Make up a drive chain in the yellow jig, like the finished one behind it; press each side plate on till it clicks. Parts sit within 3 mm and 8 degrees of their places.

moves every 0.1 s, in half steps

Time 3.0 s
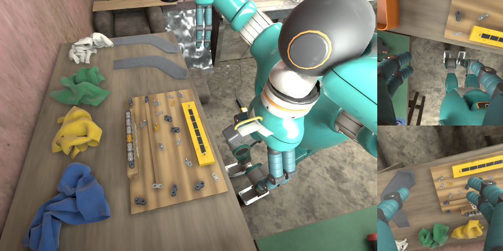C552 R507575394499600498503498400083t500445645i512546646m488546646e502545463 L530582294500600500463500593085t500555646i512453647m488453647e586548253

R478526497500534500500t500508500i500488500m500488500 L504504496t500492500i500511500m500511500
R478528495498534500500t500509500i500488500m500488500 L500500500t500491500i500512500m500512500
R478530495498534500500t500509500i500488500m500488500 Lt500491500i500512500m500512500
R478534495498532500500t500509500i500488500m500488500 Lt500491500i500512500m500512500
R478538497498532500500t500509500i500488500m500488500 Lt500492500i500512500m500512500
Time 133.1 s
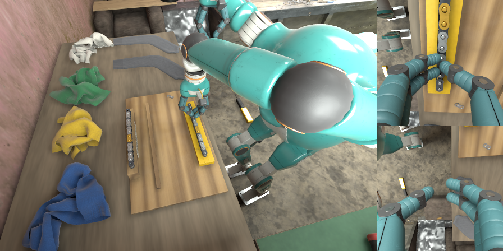C552 R518582411500600500402500478018t500482645i512517646m488517647e507554479 L503623360499600499403499478000t500509644i512492646m488492646e539546298

L498484506500496500500t500507501i500493501m500493501
L491476514500488500500i500496500m500496500
L473482535500468502500t500502500m500499500e487502535
L458492558500446502500e475514561
L445500578500426502500t500499500e472516591
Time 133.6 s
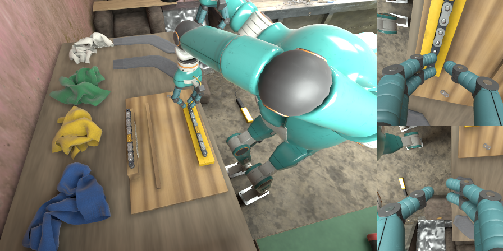C552 R518582411499600500402499478018t500482645i512517646m488517647e508553478 L497620370499600499414499449010t500514645i512487646m488487647e537547305

L438502591498416504500
L438504593498416504500
L444508585498424502500
L457518560498442502500
L472524537500464504500
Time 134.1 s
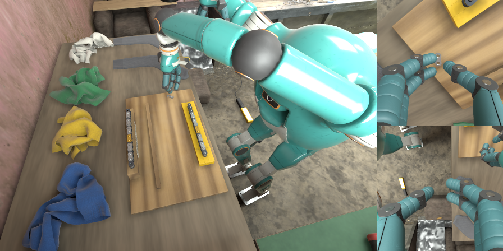C552 R518582411499600500402500478018t500482645i512517646m488517647e507553478 L483622391499600496463496407009t500513645i512487646m488487647e532554336

L487516517500484502500
L496506504500496502500
hold
hold
L498514498
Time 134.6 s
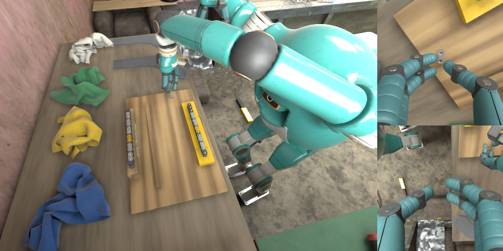C552 R518582411499600500402499478018t500482645i512517646m488517647e507553478 L482624392498600496467495406009t500513645i512487646m488487647e532557339

L498528498
L498532500
L498524500
L500516500
L500508500
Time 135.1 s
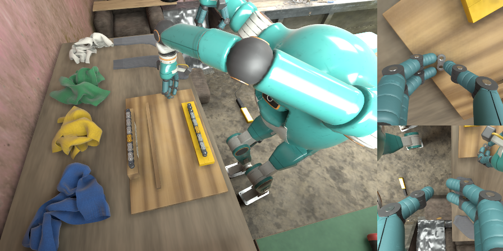C552 R518582411500600500402500478018t500482645i512517646m488517647e507554478 L481631392498600496467496406009t500513645i512487646m488487647e531559338

hold
Lt500496500i500504500m500504500
Lm500505500
Lt500495500i500504500
L500502498t500495500i500505500m500505500
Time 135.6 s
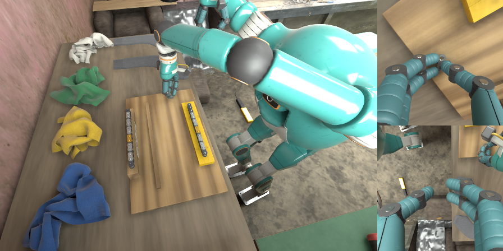C552 R518582411500600500402500478018t500482645i512517646m488517647e507554478 L481631392498600496467496406001t500509645i512491646m488491647e531560338

Lt500495500i500505500m500505500
Li500505500m500505500
Lt500498499i500502499m500503499
Lt500495497i500503498m500504497
hold
L502498498500502500500m500504498
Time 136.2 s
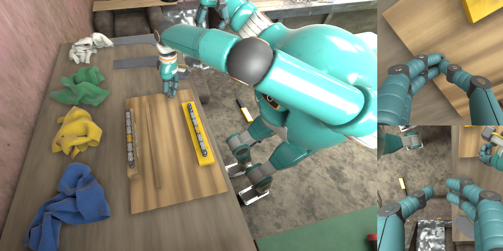C552 R518582411500600500402500478018t500482645i512517646m488517647e507554478 L481631392498600496467496406000t500507645i512493646m488493646e531559338

L508482492500512500500
L515460481502524500500
L532448463502546500500
L548446444502568498500
L557464433502580496500
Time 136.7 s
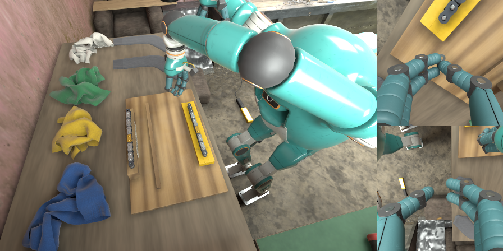C552 R518582411500600500402499478018t500482645i512517646m488517647e507554479 L490619382497600499432497427000t500507645i512493646m488493647e533550325

L559488429502584496500
L553500436500578496500
L546502448500566496500
L531508467500544496500
L515514483500522498500
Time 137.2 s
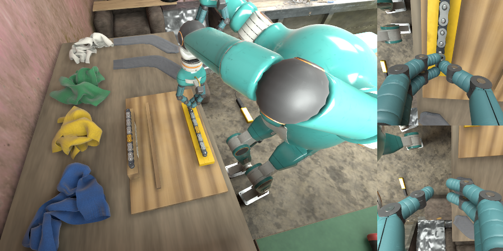C552 R518582411500600500402500478018t500482645i512517646m488517647e508554479 L501620368499600500403499476000t500507645i512493646m488493647e536549303

hold
L500504498
hold
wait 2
L500502500498502500500
L500504500
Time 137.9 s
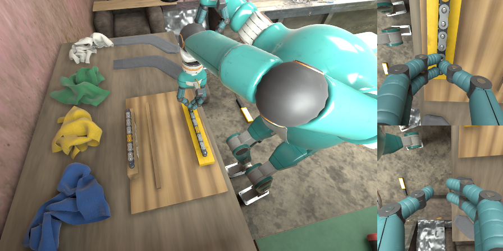C552 R518582411500600500402500478018t500482645i512517646m488517647e507553478 L502621368499600500402499478000t500507645i512493646m488493647e536549303

L500506500
L500506500
L500506500
L500506500
hold
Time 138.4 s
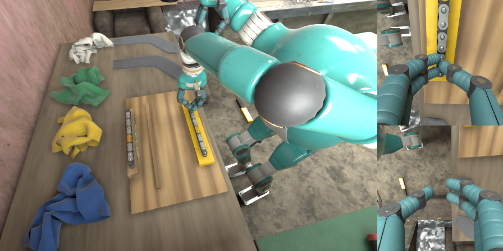C552 R518582411500600500402500478018t500482645i512517646m488517647e507553478 L502623368499600499402499478000t500507645i512493646m488493647e536550303

hold
hold
L500510502e500498502
L500518502e498502502
L500522500e496508500
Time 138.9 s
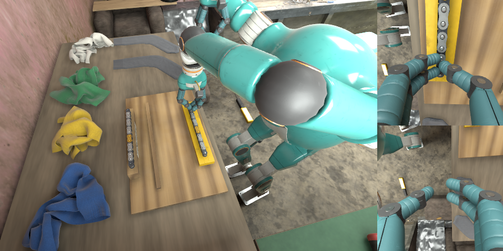C552 R518582411499600500402499478018t500482645i512517646m488517647e508553479 L502623368498600500402498478000t500507645i512493646m488493646e536549303

L500528500e494512500
L500532500e492516500
L500534500e492516500
Le494512500
hold
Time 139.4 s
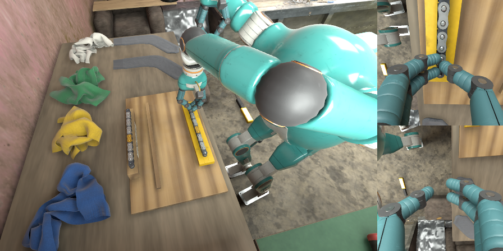C552 R518582411499600500402499478018t500482645i512517646m488517647e508553478 L501624368498600500402498478000t500507645i512493645m488493646e536550303

hold
hold
L502520500t500496499m500503500
L502510500t500500499i500499500m500499500
L500502500t500505501i500496501m500495501
L502494496t500506501i500494501m500494501
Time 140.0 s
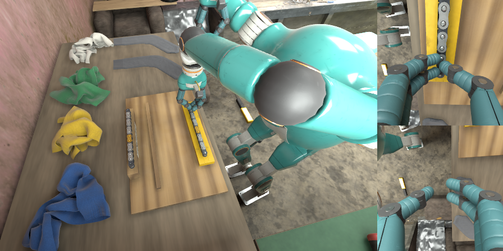C552 R518582411500600500402500478018t500482645i512517646m488517647e507554479 L502624368499600499402499478000t500508644i512493646m488493646e536550303

L505478482t500507501m500494501
L508458464t500506500i500495500m500495500
L515428431502500500500t500512500i500489500m500489500
L524406403t500518500i500482500m500482500e556474409
L527400389e562484403
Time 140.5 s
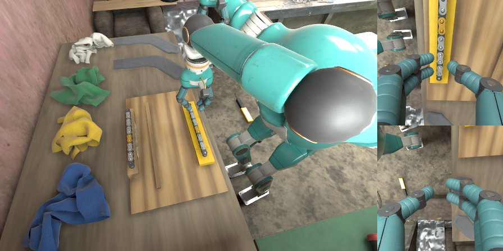C552 R518582411500600500402500478018t500482645i512517646m488517647e507554479 L505609354499600500402499479025t500522645i512480646m488480647e544544290

L527410391500500498500
L521440419
L514470449t500501500
L505488478
hold
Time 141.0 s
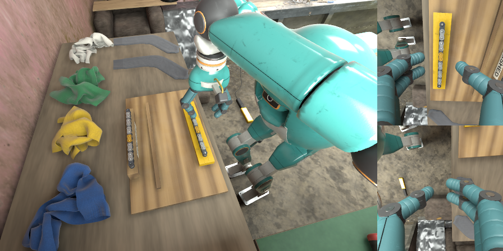C552 R518582411500600500402500478018t500482645i512517646m488517647e508553479 L510594335499600501402499479045t500532645i512470647m488470647e555543275

L500500500
hold
hold
hold
hold
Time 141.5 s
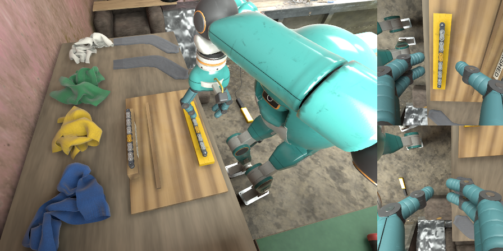C552 R518582411500600500402500478018t500482645i512517646m488517647e508553479 L510594335499600501402500479045t500532645i512470647m488469647e555543275

hold
hold
hold
hold
hold
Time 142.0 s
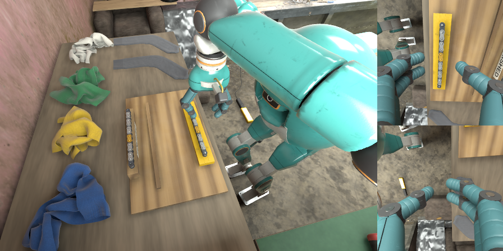C552 R518582411499600500402500478018t500482645i512517646m488517647e508553479 L510594335499600500402500479045t500532645i512470647m488469647e555543275

done
